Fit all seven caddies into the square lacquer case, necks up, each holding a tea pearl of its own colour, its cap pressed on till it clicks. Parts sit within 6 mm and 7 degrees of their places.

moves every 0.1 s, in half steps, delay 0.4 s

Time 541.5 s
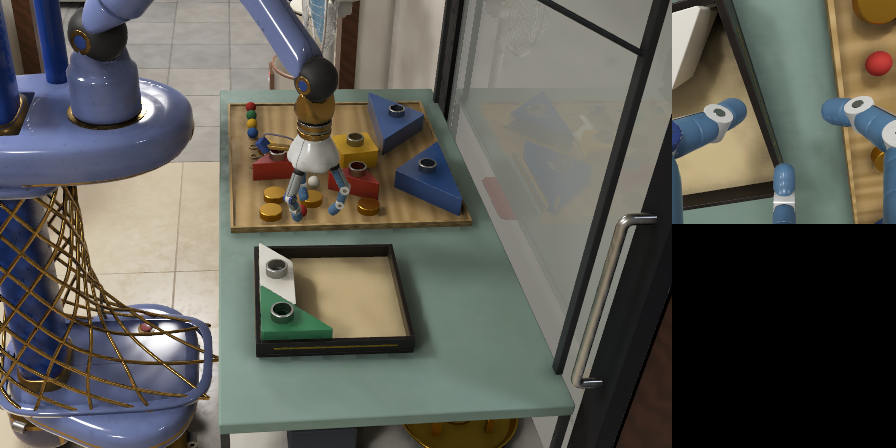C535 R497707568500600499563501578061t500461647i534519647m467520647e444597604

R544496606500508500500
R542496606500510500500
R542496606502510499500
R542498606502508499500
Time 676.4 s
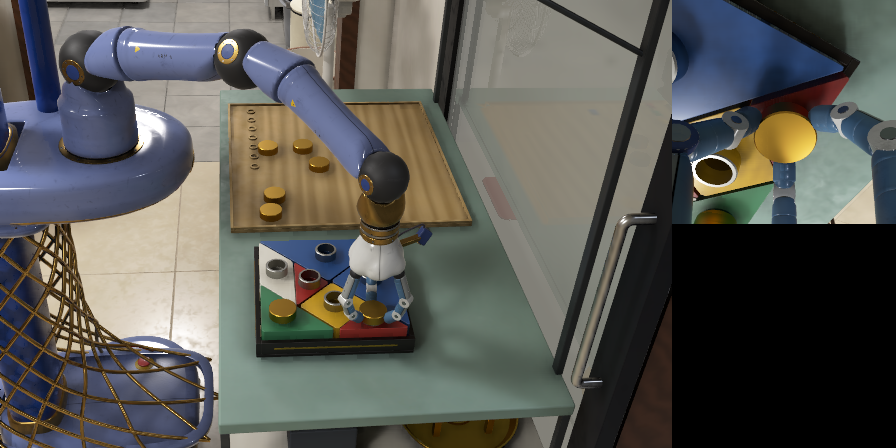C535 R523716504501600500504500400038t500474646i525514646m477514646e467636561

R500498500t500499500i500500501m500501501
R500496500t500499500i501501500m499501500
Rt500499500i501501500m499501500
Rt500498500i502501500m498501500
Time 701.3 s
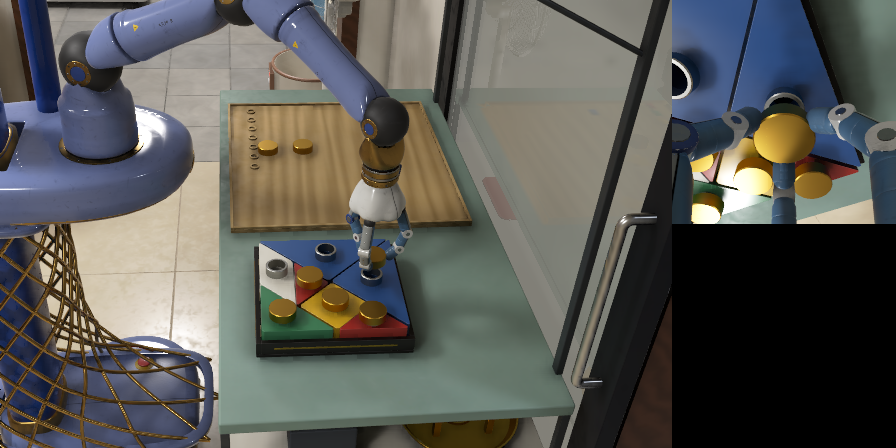C535 R523707529500600500564500423038t500474646i523514646m475514646e465616578

R500524500
R500524500
R500520500
R500520500m528482484
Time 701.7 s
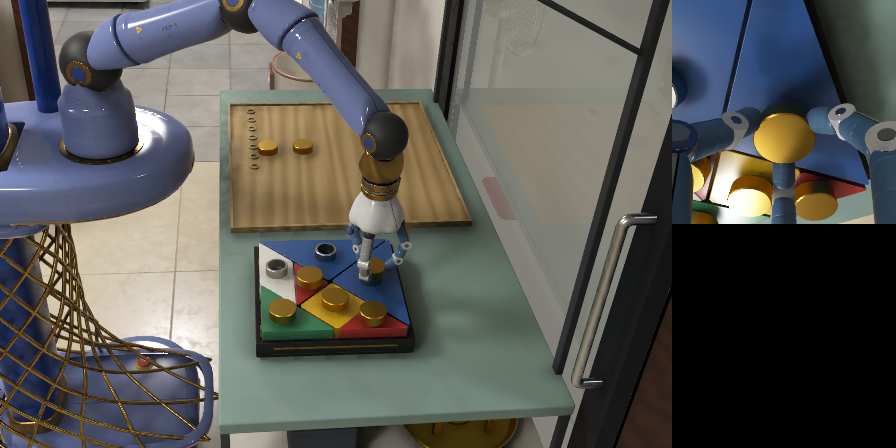C535 R523713529500600500564500423038t500474646i523514646m475514646e467619579

Rt500523489i473483484m528482483
R500516500501500502500t500518492i479487489m522486488
R500506500t500506498i492495497m508495497
R500496500t500499500i500501500m500500501
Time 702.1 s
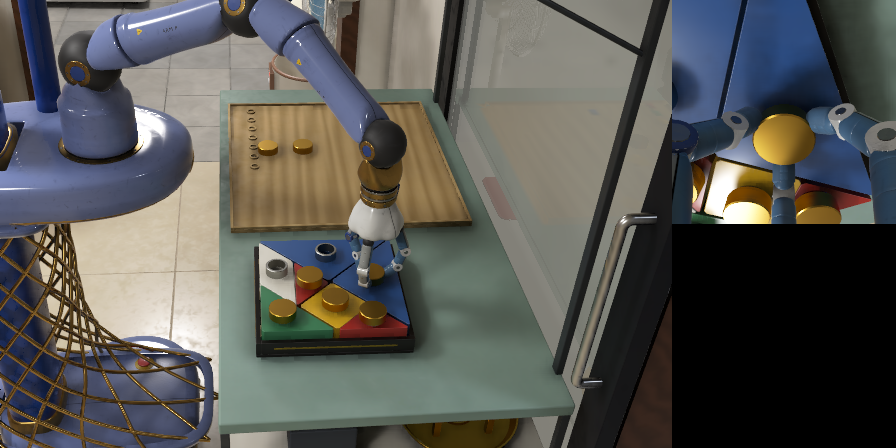C535 R523716529500600500564500423038t500474646i522514646m475514646e468621578

R501496502t500499500i501501500m499501500
Rt500499500i501501500m499501500
R500498500t500498500i501501500m499501500
Rt500494500i505503500m496502500
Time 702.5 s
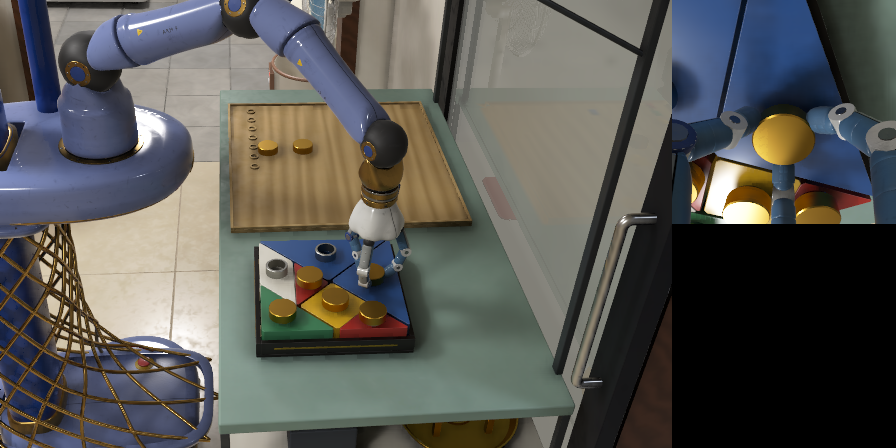C535 R523716529500600500564500423039t500473646i523514646m475514645e468621578

Rt500494500i506503500m495503500
Rm497502500
hold
R500492500
R500480500
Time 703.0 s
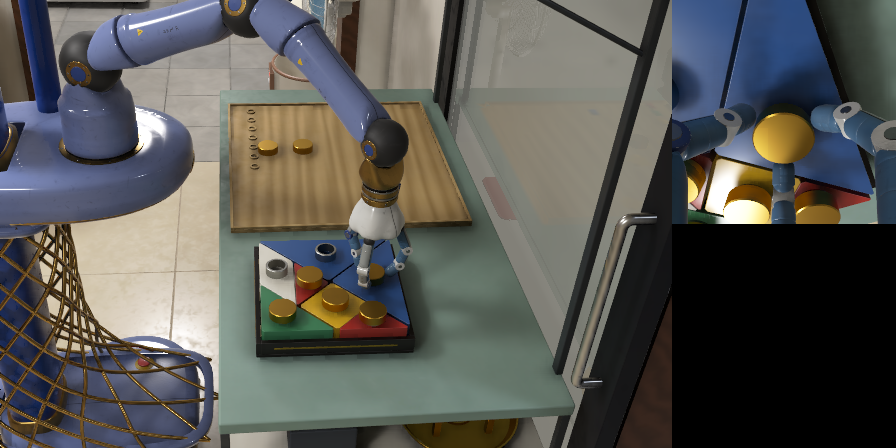C535 R523715529499600500564501423049t500467646i527517646m471516646e468621578

R497472509
R492468528
R486472553t500494500i505502500m496503500
R478482579
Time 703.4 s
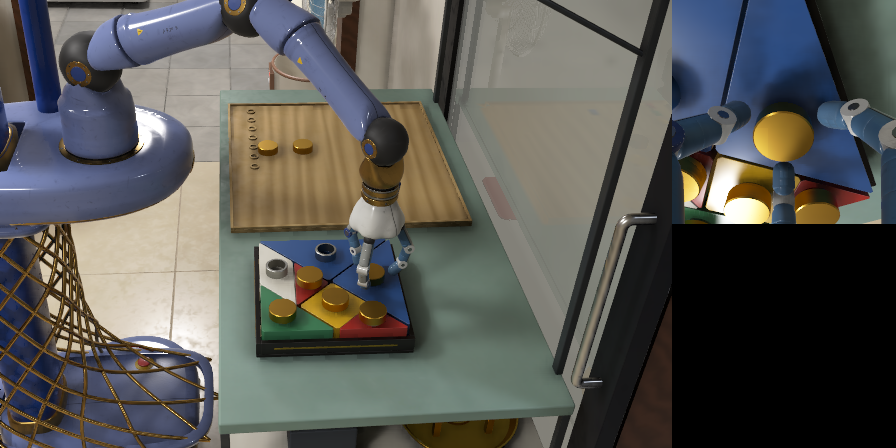C535 R523714529499600500564501423055t500465646i530518646m469518646e468621578

R472492600
R471496609
R470498613501498502500
R468500614
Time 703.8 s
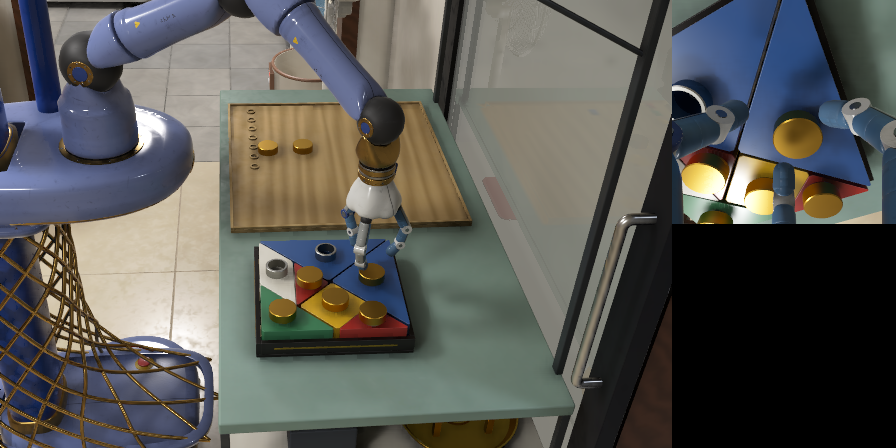C535 R521709537500600500564500423060t500461646i533519646m467519646e466614583

R468502614
R470504613e469472565
R470506613500500500500
R468506614
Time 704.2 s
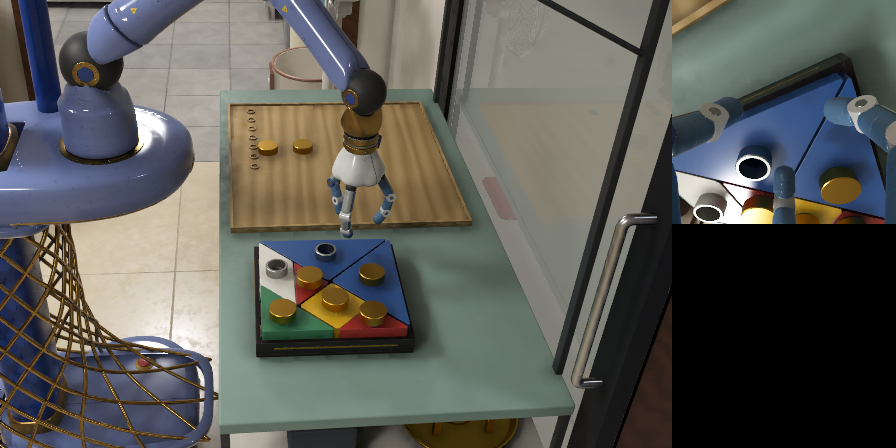C535 R515708559500600500565500424065t500459646i535520646m465521646e460603597

R468506614
R470506613
R470508613
R470510613
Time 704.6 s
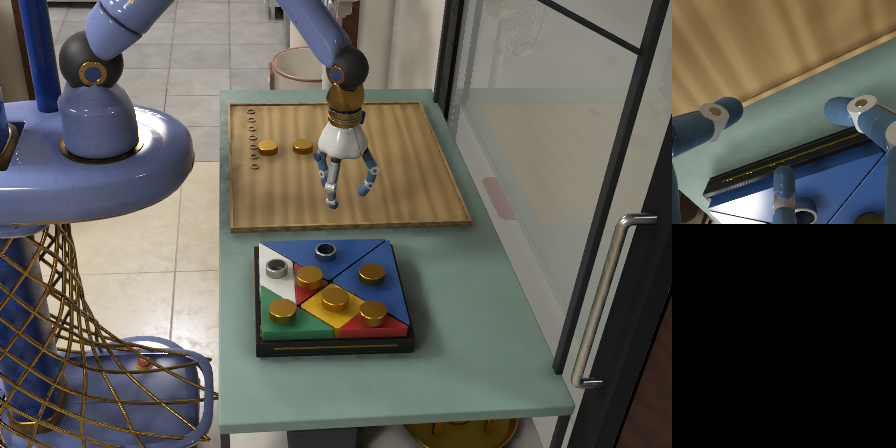C535 R509709583500600500565499424065t500459646i535520646m465521646e453597610

R470510611
R470512611
R468514614
R468516614500498500500e472510556
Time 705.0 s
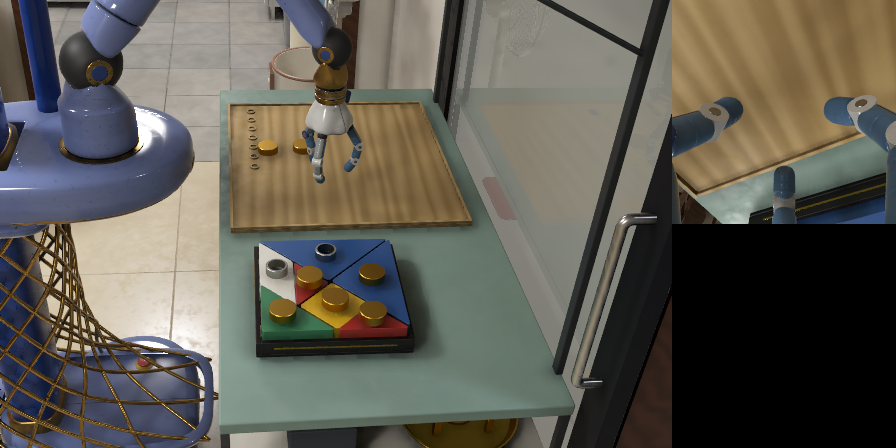C535 R502711607500600500565499424065t500459646i535520646m465521646e445593621

R470518611e472514556
R471520609e477518552
R474526593503500501500e485520545
R479534570
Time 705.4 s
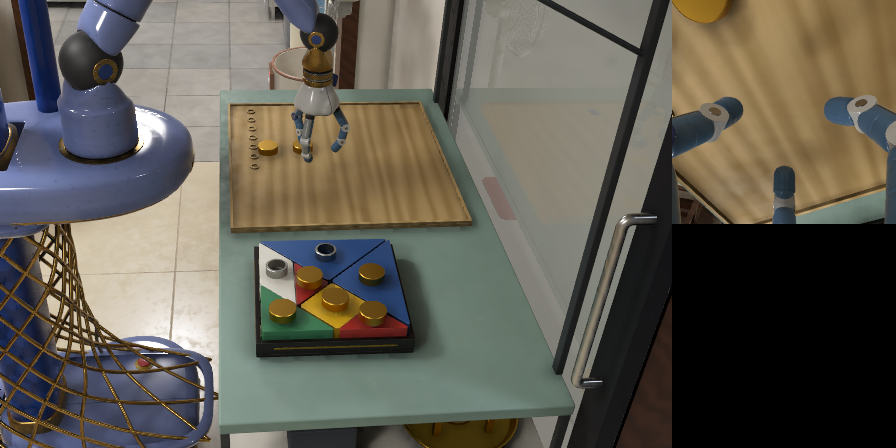C535 R496714630500600499565499424065t500459646i535520646m465521646e439593632

R489538542
R496534518
R499524504
hold
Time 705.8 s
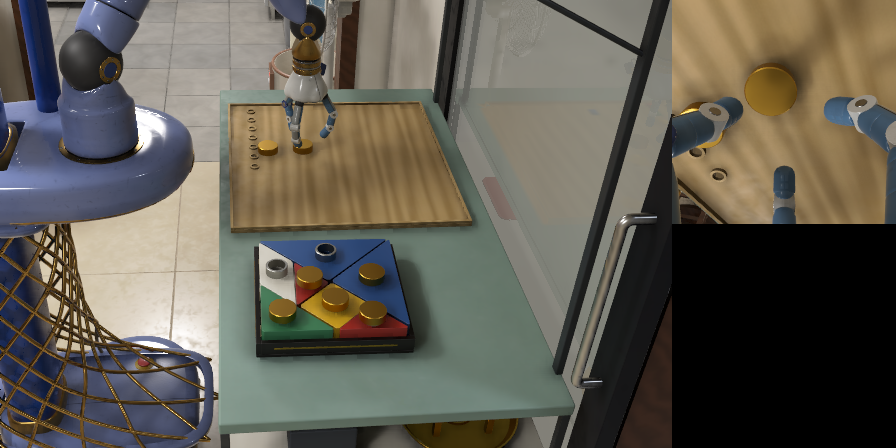C535 R490718651500600499565500424065t500459646i535520646m465521646e435597643

hold
hold
R502508499
R504514499t500502500i498499500m501499500
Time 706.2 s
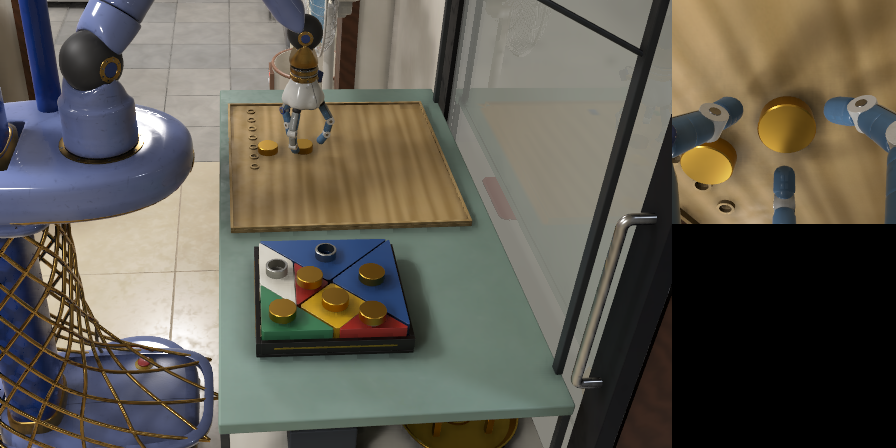C535 R489725655500600500565500424065t500459646i535520646m465521646e436601647

R504512499t500508500i493496500m506496500
Rt500511500i490494500m509494500
R499500498t500511500i490494500m509494500
Ri494497500
Rt500506499i492496498m508496498
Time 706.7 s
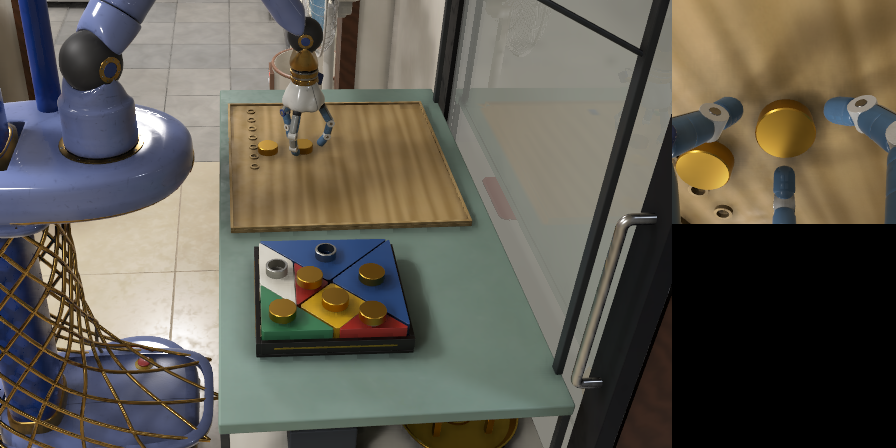C535 R490726655500600500565500424065t500459646i535520646m465521646e437602647

Rt500515494i481489491m519489492
Rt500524489i471483483m529484484
R500498500t500524489i470483482m530483483
R500488500
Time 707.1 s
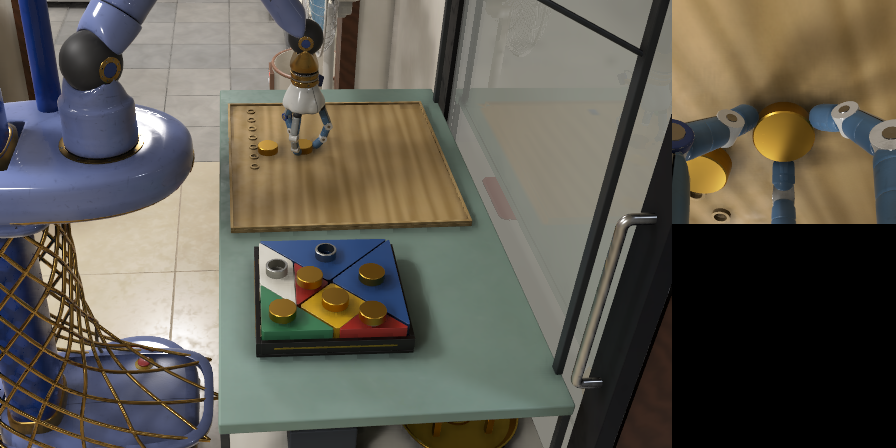C535 R490727655500600500565500424043t500471646i525514646m474515646e438603647

R500476494
R497466472500496500500
R497460446500492500500
R496462417500486500500
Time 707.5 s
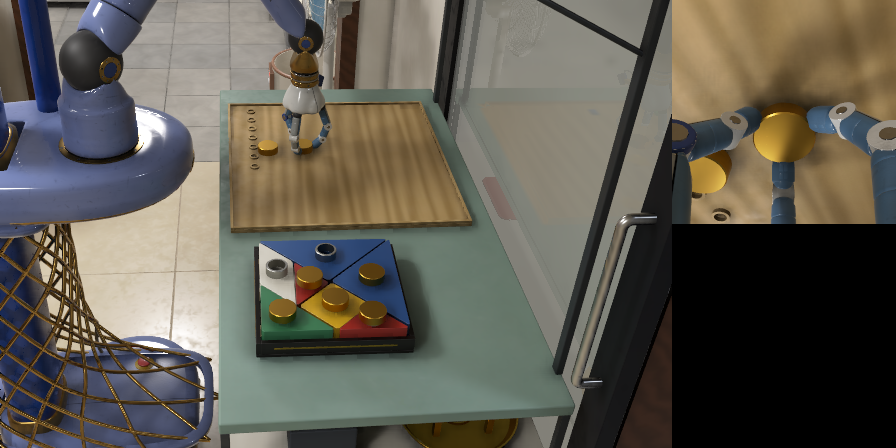C535 R490727655500600500565500424038t500474646i523513646m476513646e438603647

R494468401500482500500
R493474391498480501500
R494476388498478501500
R494480388498476501500
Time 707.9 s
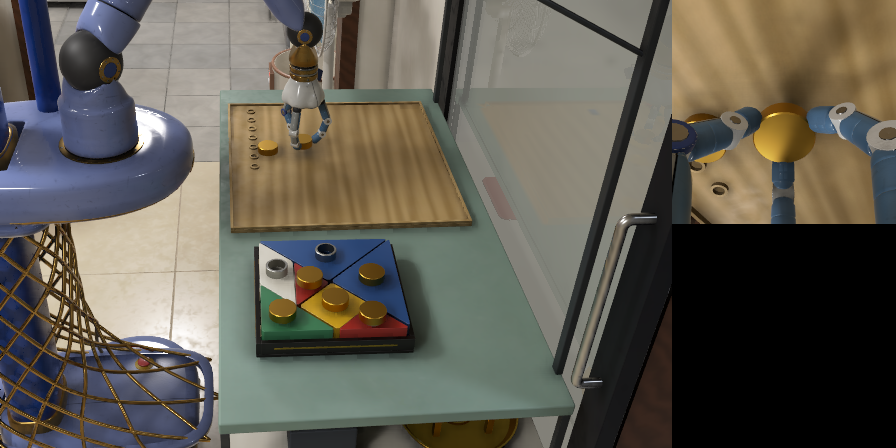C535 R490721649500600500567500426038t500474646i523513646m476513646e436598643

R494482388498476501500
R494484388498476501500m530485482
R494484388498478501500
R494486386498478501500
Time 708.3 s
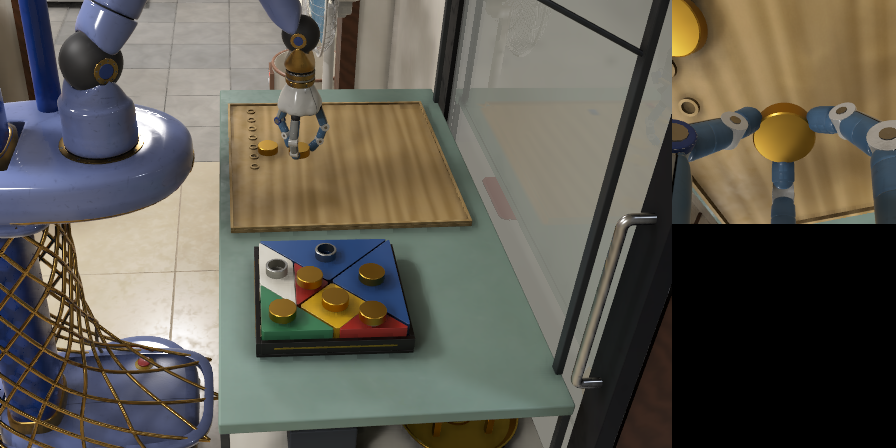C535 R488715628501600500577500436038t500474646i523513646m476513646e436590629

R492488387499478503500e506494449
R492488389499478503500e507498451
R494488388500478500500e509500451
R494490388500476500500e508502449
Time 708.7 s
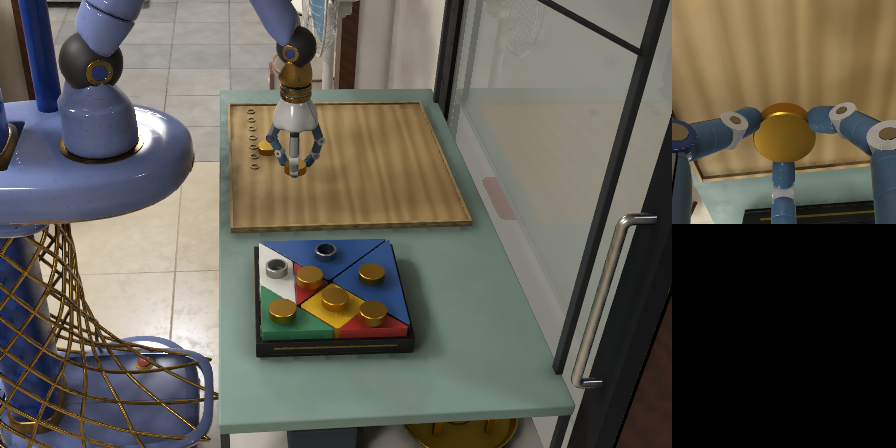C535 R487711604501600500587500451038t500474646i523513646m476514645e437586616

R494492386498476501500
R494492388498480501500
R492490387498482501500
R492492387498488501500
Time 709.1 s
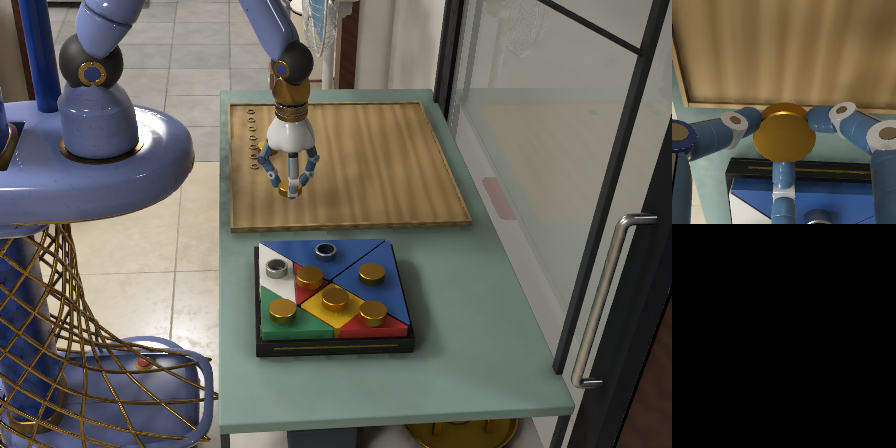C535 R485709581500600501594500465038t500474646i524513646m476514645e438585604

R492492389499492498500
R494494401
R495494415
R496496438498500501500
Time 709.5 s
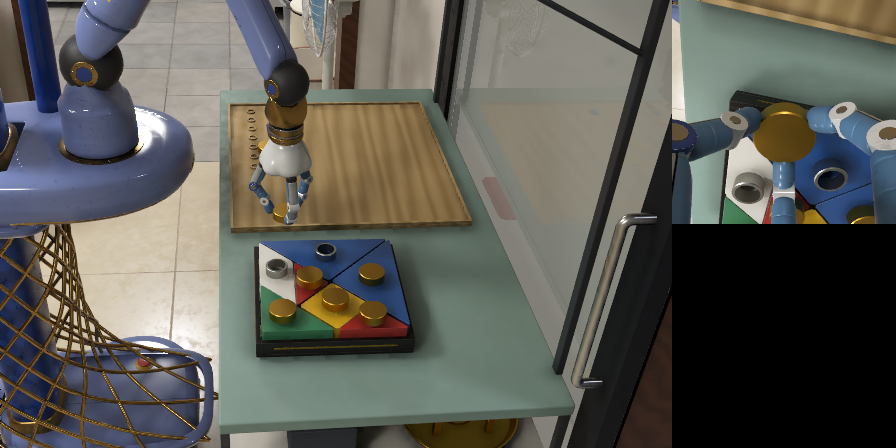C535 R484707557499600501598501480038t500474646i524513646m476514645e440586593

R497498461
R499498484
R501498496
hold
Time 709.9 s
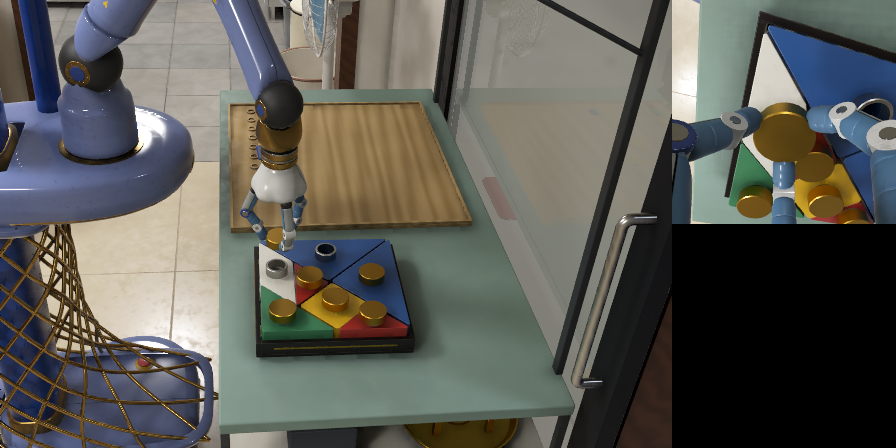C535 R482706536500600501599500484038t500474646i524513646m476514645e443590582

hold
R499510503
R497520505497502499500
R499530503
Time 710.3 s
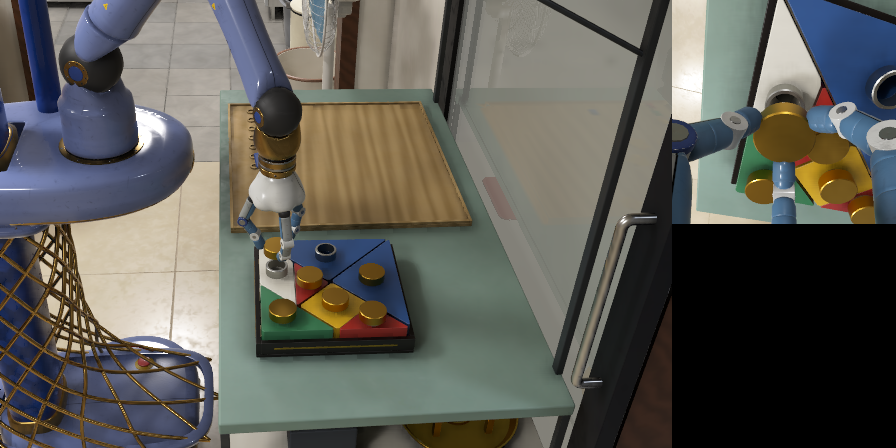C535 R482705531500600501599500484038t500474646i524513646m476514645e443591579

R499534503
R500534500
R500528500
R500526500
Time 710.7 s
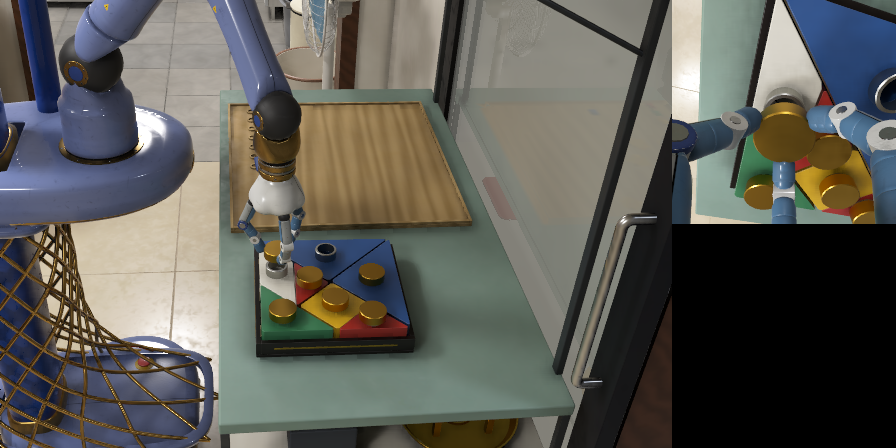C535 R482708532500600500599500483038t500474646i524513646m476514645e444591579

R500524500
R500520500
R500520500
Ri471484483m528484484
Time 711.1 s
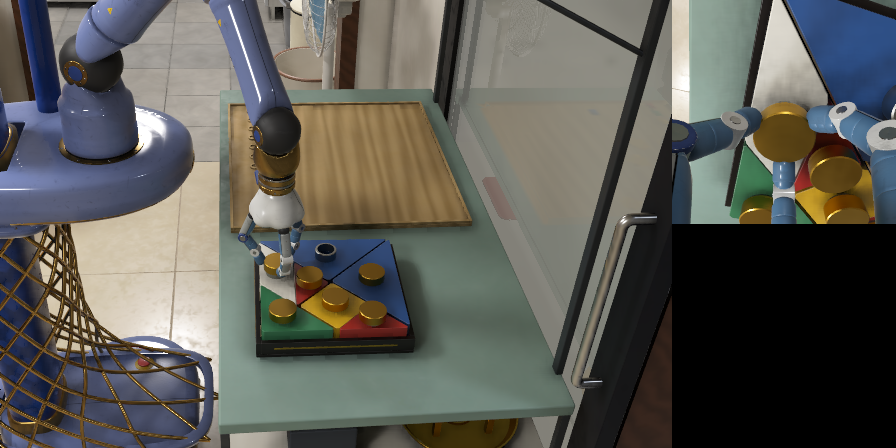C535 R482715532500600500599500483038t500474646i524513646m476514645e447594578

R500516500t500517493i477487489m522487489
R500506500t500506498i491495498m508495498
R500498500501500502500t500499500i500500501m500500501
R500496500t500499500i501501500m499501500
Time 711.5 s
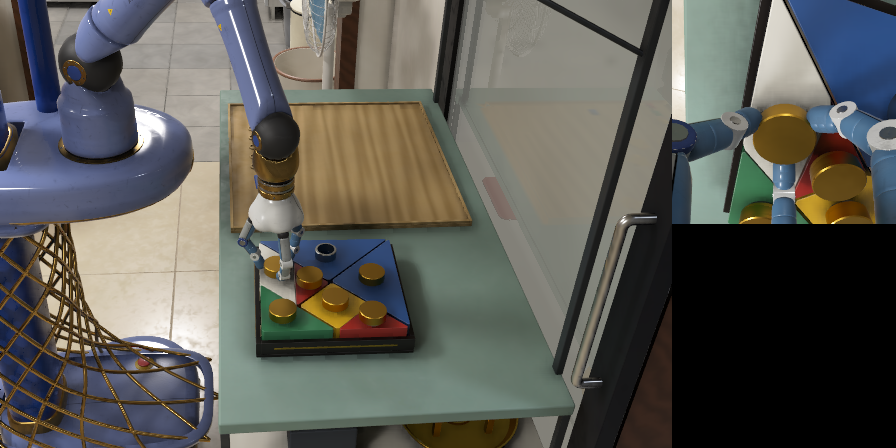C535 R482716532501600499599499483037t500474645i524513645m477514645e448595577

Rt500499500m499501500
Rt500499499i501501499m499501499
Rt500496500i504502500m496502500
Rt500494500i505503500m495503500
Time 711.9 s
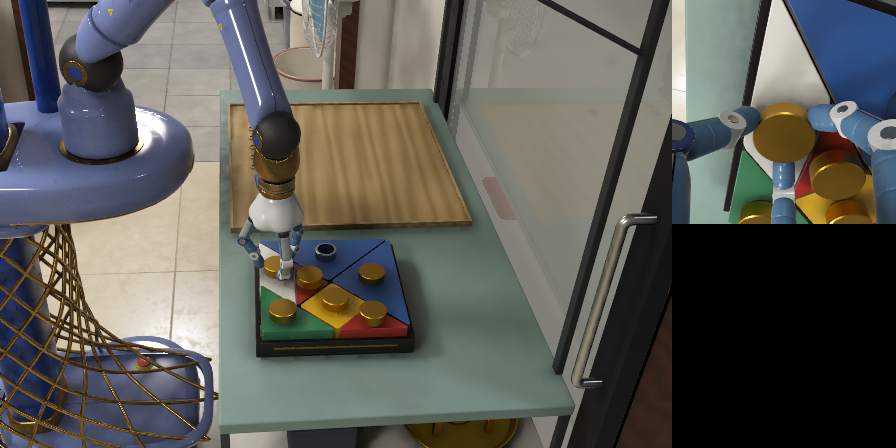C535 R482716532500600500599500483041t500472646i525514646m475514646e448595577

Rt500495501i504503501m496502501
R500498500
R500488500
R499478503
R498466513
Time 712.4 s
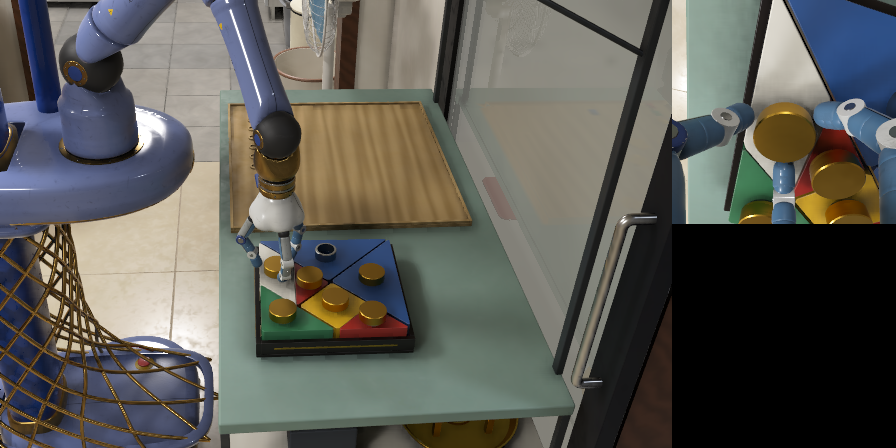C535 R482716532500600500599500483052t500466646i530516646m471517646e448595577

R497462530t500496500i503502500m497502500
R494468559t500494500i505503500m495503500
R492480583e475470552
R491490600e477472556
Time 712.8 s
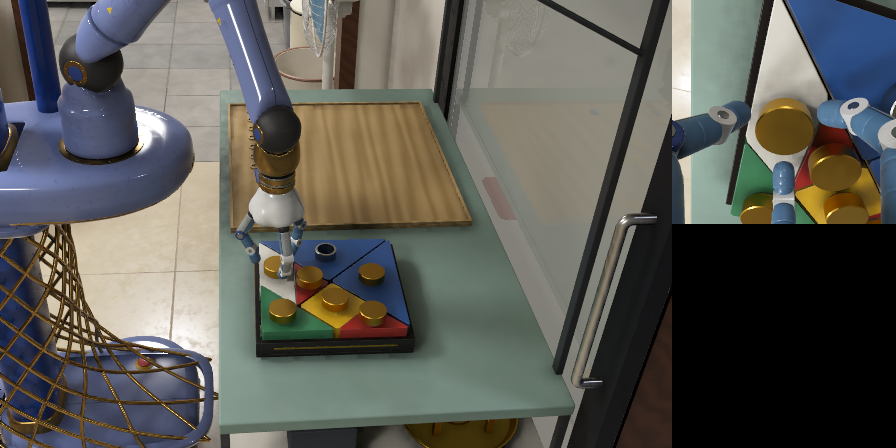C535 R482713532500600499599500483055t500465646i531518647m469518646e447594578

R490496609e473474553
R489498611e470478550
R489500611e472482547
R491504611e475486544
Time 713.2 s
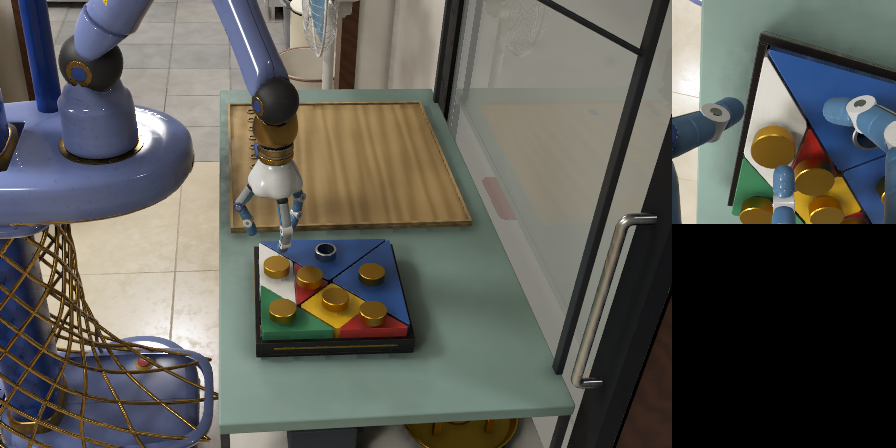C535 R481707545500600499599500483065t500459646i535520647m465520646e441588586

R491504611e476488542
R491506611e478492541
R489506611e482494540
R491508611e484496539
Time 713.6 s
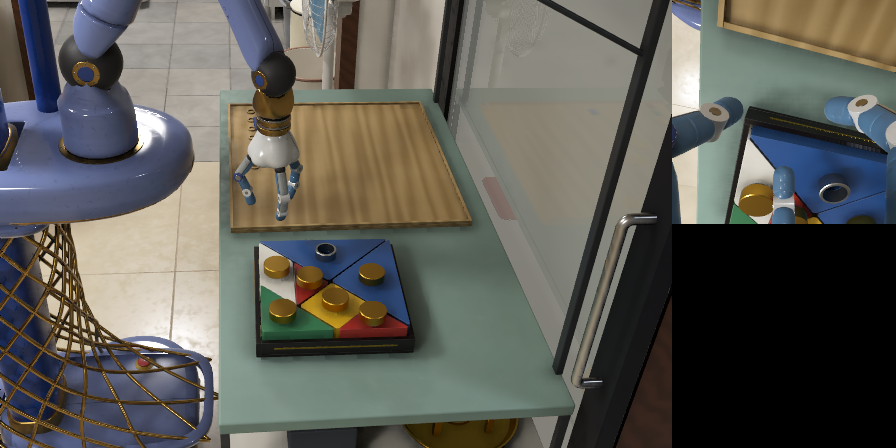C535 R478707569500600499599500483066t500459646i536521647m464520646e435583597

R489510611e486498540
R489510611504500499500e488502540
R488512609
R490512609
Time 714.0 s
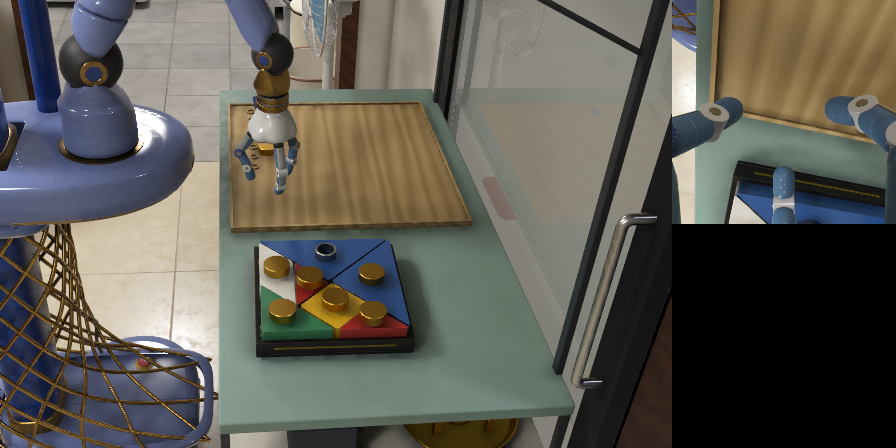C535 R476708592500600499599500483066t500459646i536521647m464520646e430581606

R490514609
R489516611
R490518609503500501500
R489522605
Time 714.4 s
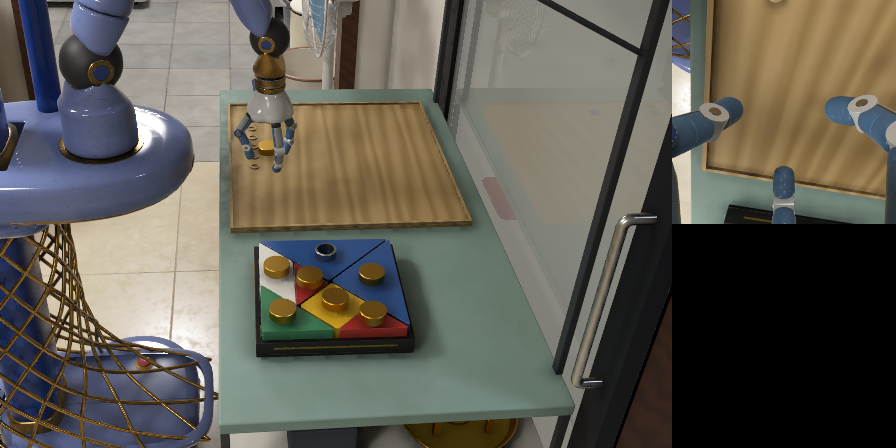C535 R474711615500600499598499483066t500459646i536521647m464520646e428581615

R490526596
R491532575
R496538550
R497536524
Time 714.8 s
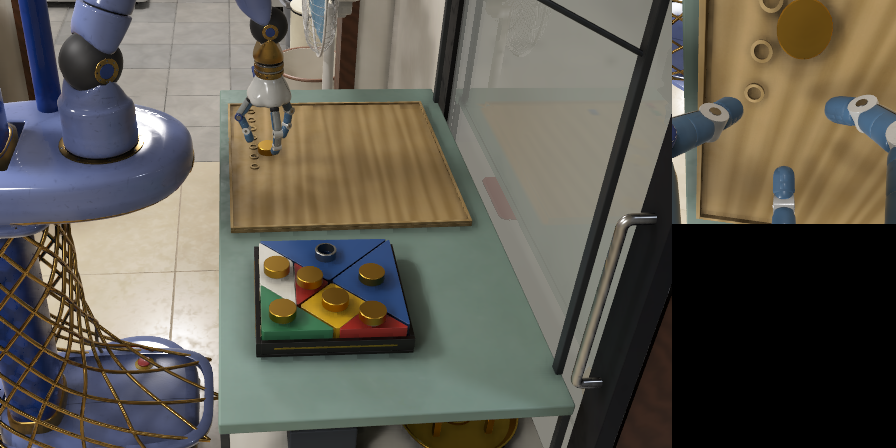C535 R472714637500600499598500483066t500459646i536521647m464520646e427584626

R500528506
R500516500
hold
hold
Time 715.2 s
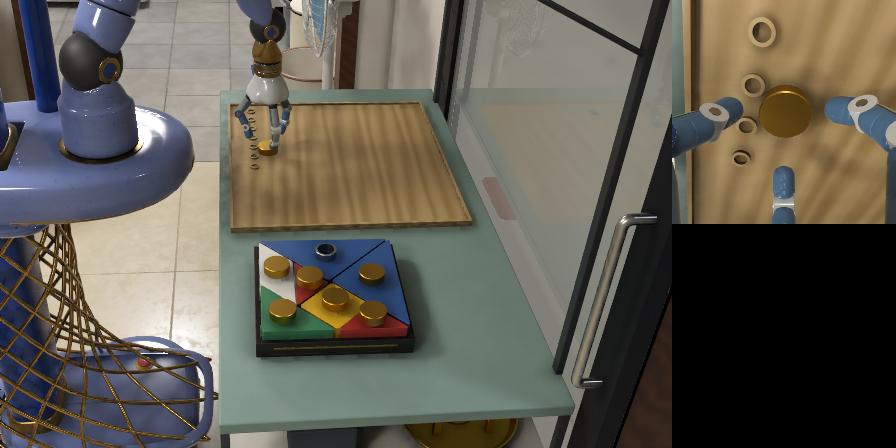C535 R471722652500600500598500483066t500459646i536521647m464520646e429590636

hold
R499508498
R501518497500502500500t500502500i498499500m502499500
R501514497t500508500i493496500m507496500
Rt500511500i490494500m510494500
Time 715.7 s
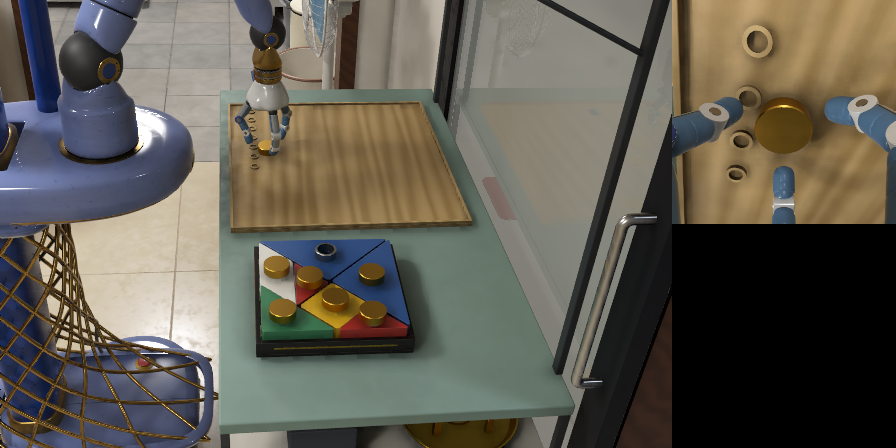C535 R471725652500600500599500483066t500459646i536521647m464520646e432592638

Rt500511500i490494500m510494500
Rt500501500i496498500m504498500
Rt500507498i491495497m508495497
Rt500516494i481489491m519489491
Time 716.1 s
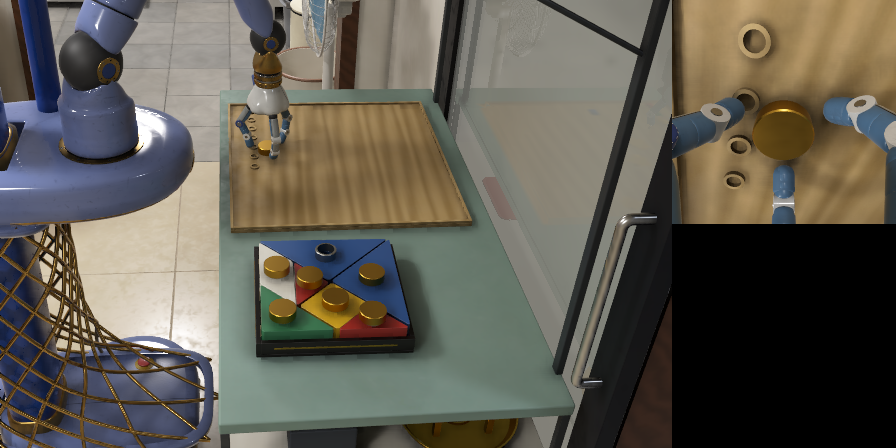C535 R471727652500600500598500482062t500461646i534519647m466519646e433593638

Rt500525490i471484484m528484484
R500498500t500525489i471483482m529484483
R500488500
R501478496
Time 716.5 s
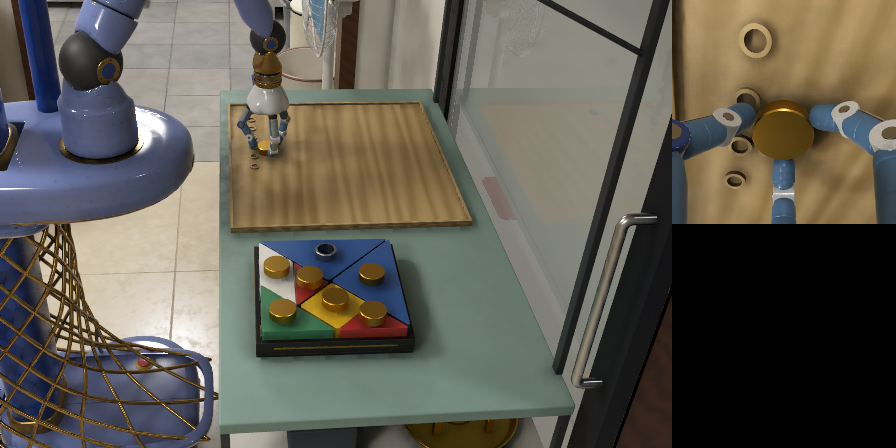C535 R471727652500600500598500482043t500469646i525514646m475514646e433593638

R508466472
R516458448
R525460422
R530466406
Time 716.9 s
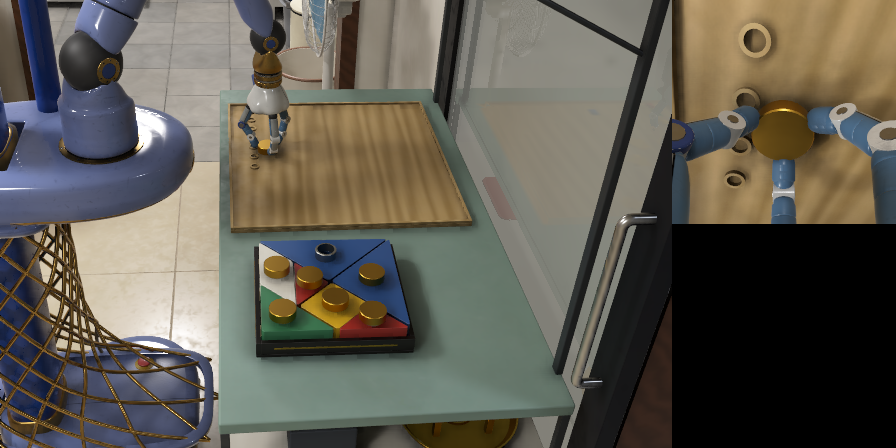C535 R471726652500600500598500482038t500472646i523514645m477513645e433593638

R532472394
R534476392
R532480392
R532482392e512496460
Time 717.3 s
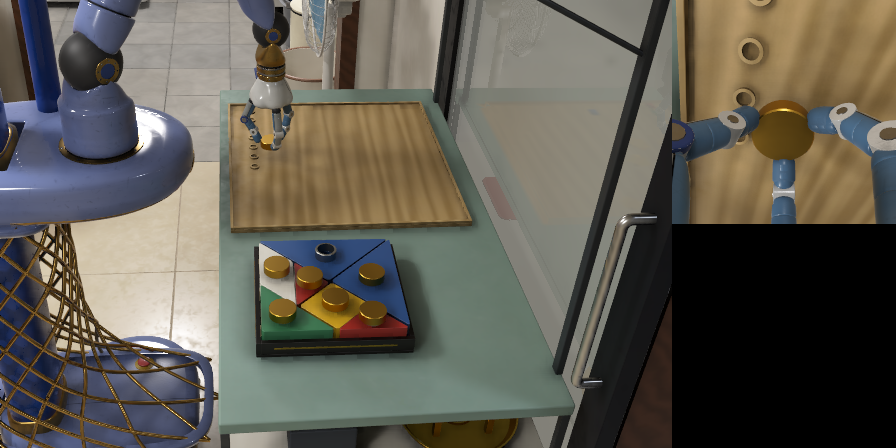C535 R473718642500600501598500482038t500472646i523514645m477513645e431588630

R534484392497500499500
R534486392
R534488392
R532488392
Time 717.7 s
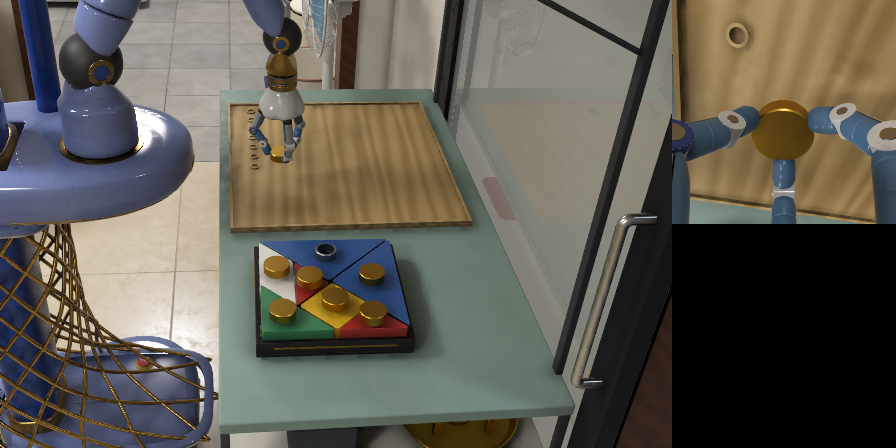C535 R480713620500600501598500482038t500472646i523514645m477513645e433585618

R532488392
R532488392
R534490392
R534490392
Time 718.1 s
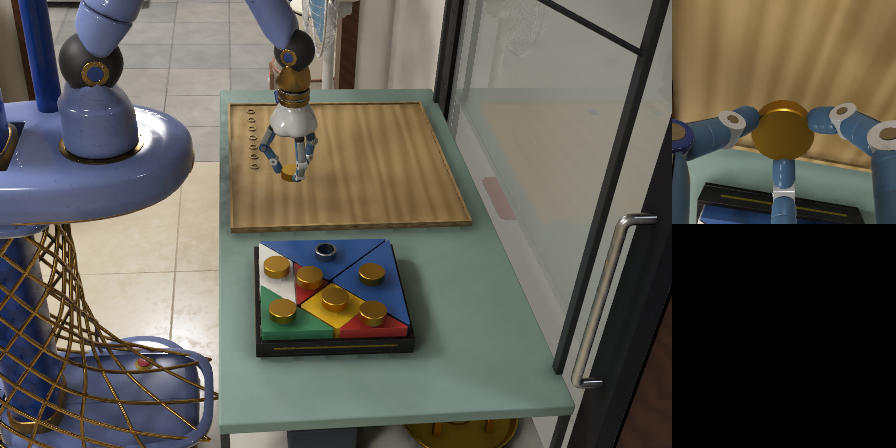C535 R487710597500600501598500482038t500472646i523514645m477513645e437585610

R534490392
R530492395
R529494404
R525494416
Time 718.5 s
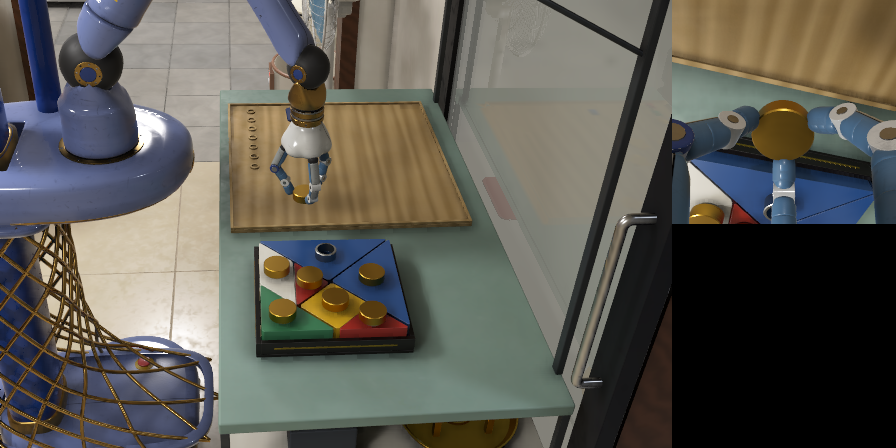C535 R494708575500600501598500482038t500472646i523514645m477513645e443588600

R518496441i472482482m527485484
R511496463
R505498484
hold
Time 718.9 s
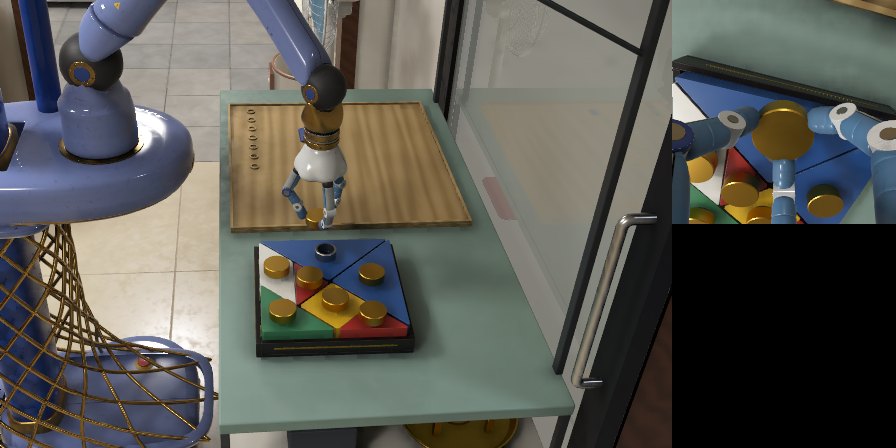C535 R500706553500600501598500482038t500472646i523514645m477513645e449593590

hold
hold
R502508499503500501500
R504518499
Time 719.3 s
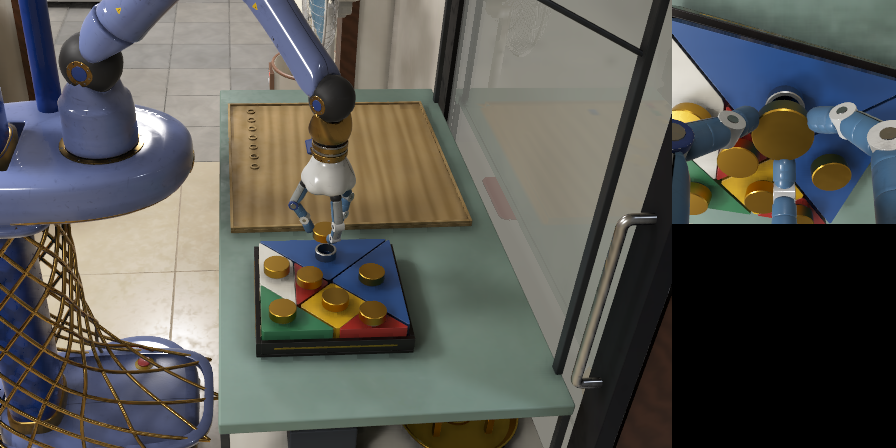C535 R503705544500600500598500482038t500472646i523513645m478513645e451596585

R502528499503500501500
R500532500
R500532500
R500528500e515514501
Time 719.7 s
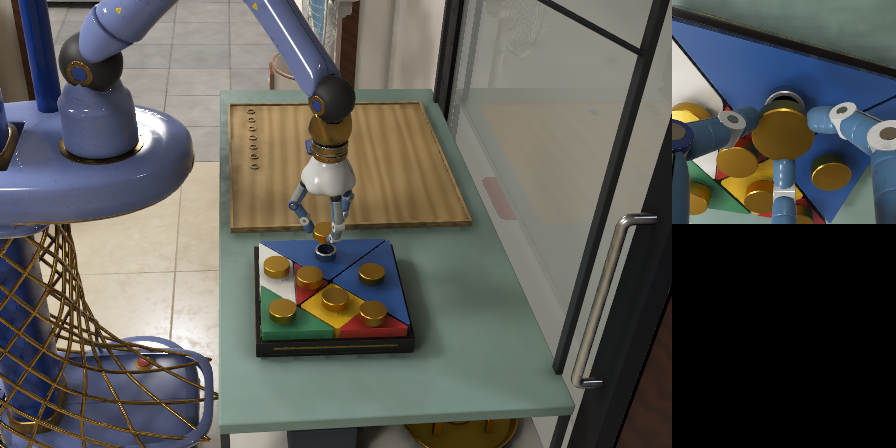C535 R503706544500600501598500482038t500472646i523513645m478513645e452596585

R501526502
R500524500
R498520501
R498518501
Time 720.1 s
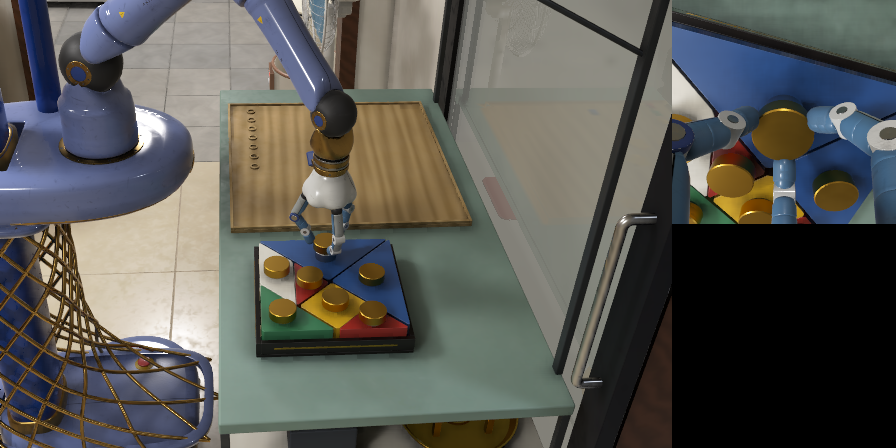C535 R503712544499600502598501482038t500472646i523513645m478513645e454600583

R501518502i472483483m527484485
R501516502t500518493i478487489m521487490
R500506500t500506498i492495497m508495497
R498496501t500499500i500500501m500500501
